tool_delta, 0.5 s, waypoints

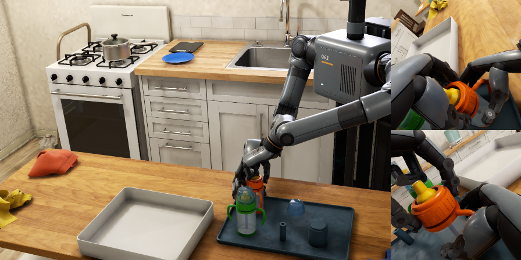R 130 959 1460, 35 41 -84, -92 0 -39, 52, tips 17 12 123, 27 80 125, 6 81 125, -15 77 121. L 133 897 1457, 1 100 0, 100 -1 -3, 52, tips 16 -12 124, 27 -80 125, 6 -81 125, -13 -42 57. Base. Camera 1021, -3 43 90, 100 7 0

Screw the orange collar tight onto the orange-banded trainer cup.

R500500500500499500486t502534492i500481497m500489498r499496500 L502500498500500472508t500504500i500496500m500495500r500501500 B500500500
